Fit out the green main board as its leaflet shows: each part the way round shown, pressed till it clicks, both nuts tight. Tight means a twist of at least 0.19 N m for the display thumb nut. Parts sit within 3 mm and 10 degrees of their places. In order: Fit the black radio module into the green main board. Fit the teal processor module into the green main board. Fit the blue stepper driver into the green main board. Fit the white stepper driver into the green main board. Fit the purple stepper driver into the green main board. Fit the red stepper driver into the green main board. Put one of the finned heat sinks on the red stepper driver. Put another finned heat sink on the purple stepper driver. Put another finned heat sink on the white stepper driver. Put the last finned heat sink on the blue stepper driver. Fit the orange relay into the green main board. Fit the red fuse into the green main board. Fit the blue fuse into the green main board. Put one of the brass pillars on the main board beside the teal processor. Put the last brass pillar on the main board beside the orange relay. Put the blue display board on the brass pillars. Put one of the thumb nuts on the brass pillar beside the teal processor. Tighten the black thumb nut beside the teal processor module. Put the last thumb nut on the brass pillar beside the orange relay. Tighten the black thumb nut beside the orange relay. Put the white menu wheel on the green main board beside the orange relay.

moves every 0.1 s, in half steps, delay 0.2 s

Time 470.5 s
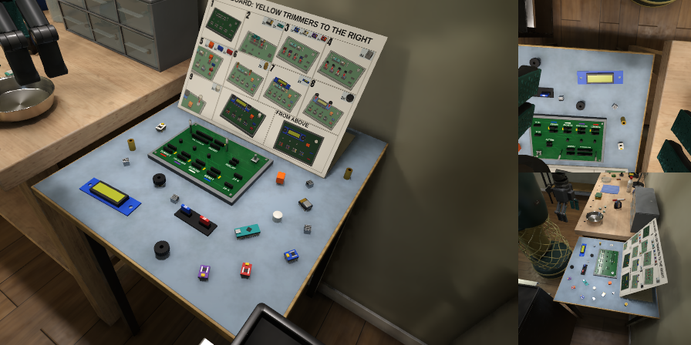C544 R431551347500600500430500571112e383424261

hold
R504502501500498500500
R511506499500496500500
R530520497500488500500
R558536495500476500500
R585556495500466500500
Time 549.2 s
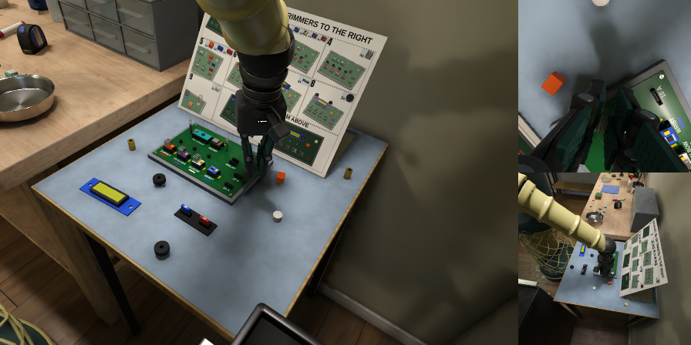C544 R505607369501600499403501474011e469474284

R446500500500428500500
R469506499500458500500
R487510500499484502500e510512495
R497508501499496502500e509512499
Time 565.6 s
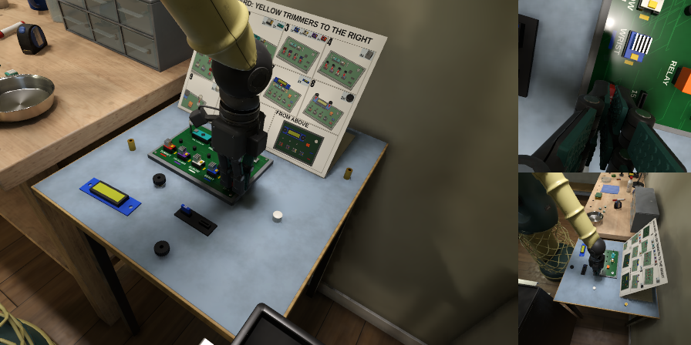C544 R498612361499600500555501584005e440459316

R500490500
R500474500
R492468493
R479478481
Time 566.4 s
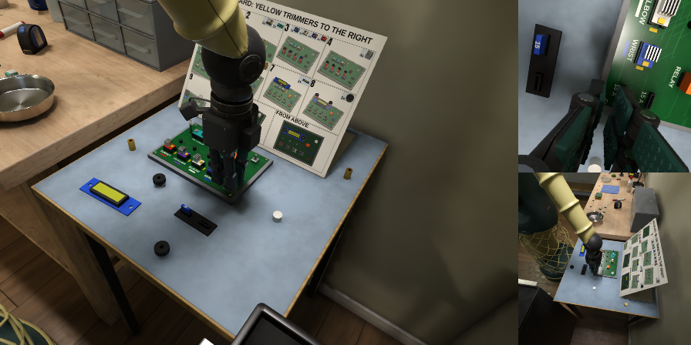C544 R493607357498600500555501584011e436454313

R459508462
R483518482
R495518494
hold
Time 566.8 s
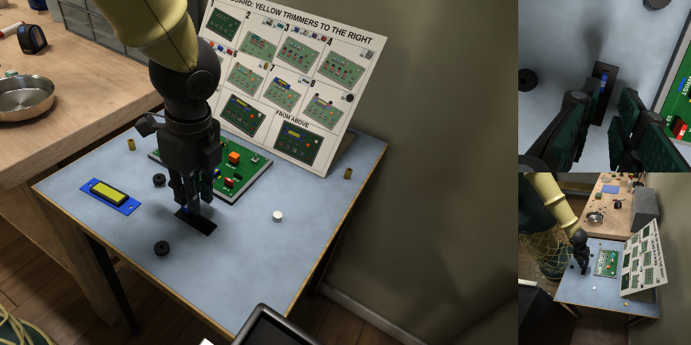C544 R480607345499600500555500583020e430447308

hold
hold
hold
R499504502
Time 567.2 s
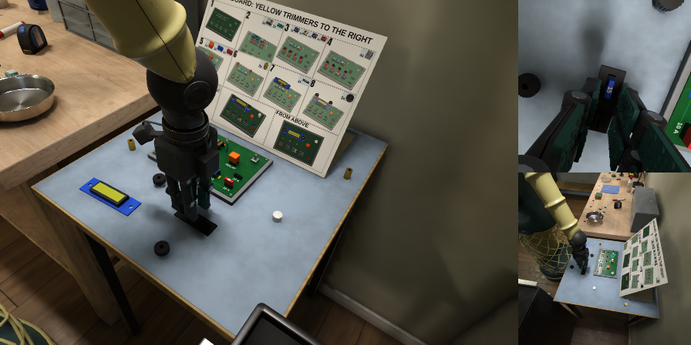C544 R479610344498600500555501583020e431448308

R499510502
R499518502501498498500
R500522500
R498520499
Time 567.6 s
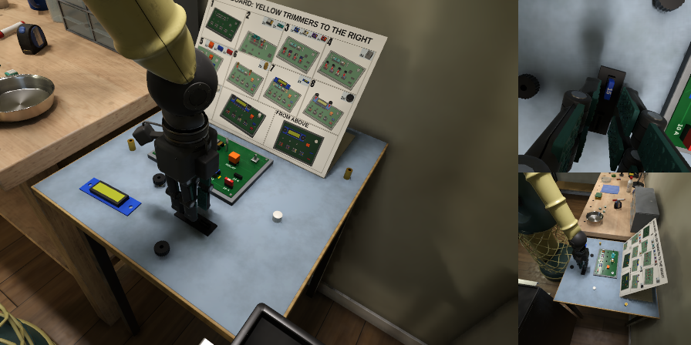C544 R479611344498600500555501583020e432449309

R500512500
R500506500
hold
hold
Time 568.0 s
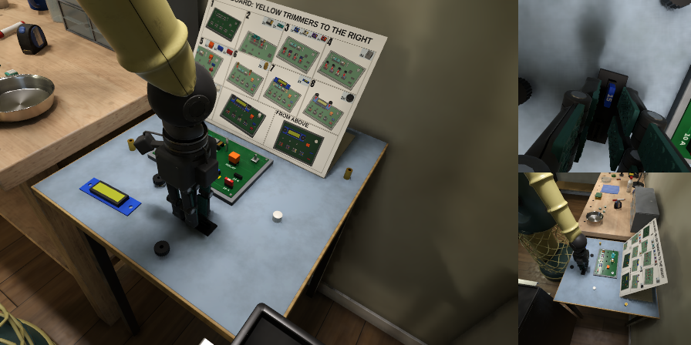C544 R479615344499600500555501584020e434451311

R500498500500500500480
hold
hold
hold
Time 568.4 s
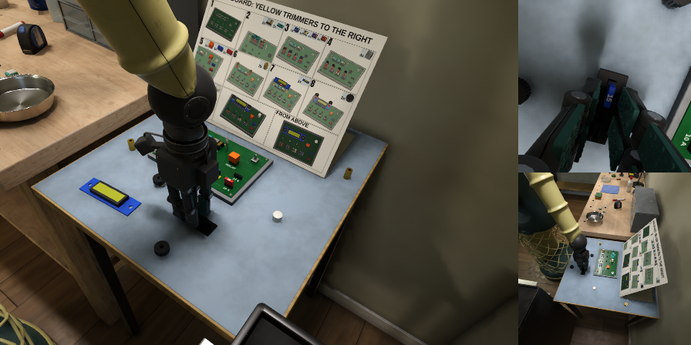C544 R479615344499600500555501584015e434451311

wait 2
R499476502
R503452505
R519444520e482478484
R539456542e496496499
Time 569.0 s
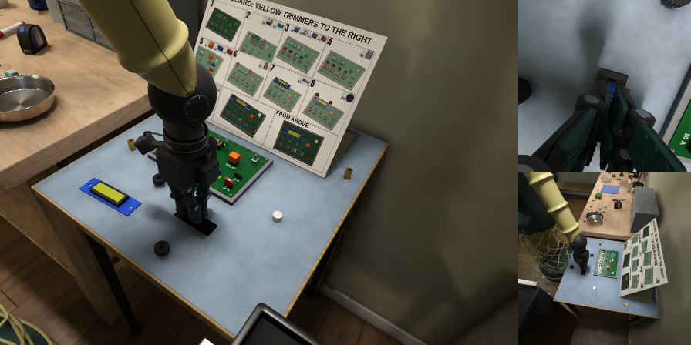C544 R480613344499600500555501584005e433450310

R569478569e518524524
R584496589e534546540
R580510586500498500500
R565520568
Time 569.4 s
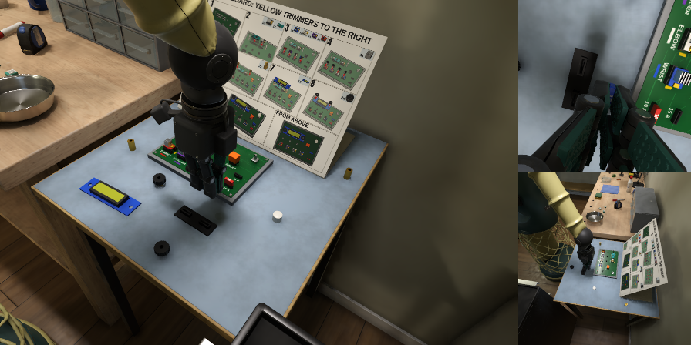C544 R488604353499600500555501584004e432449310

R538526541
R514528517
R501518503
R498506499
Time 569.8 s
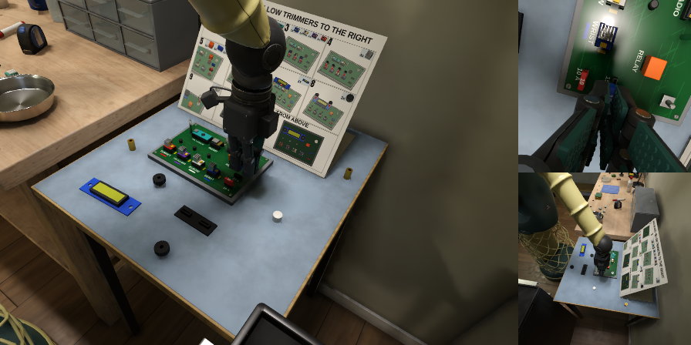C544 R502608367498600499554502584004e439460318

hold
hold
hold
R500502500
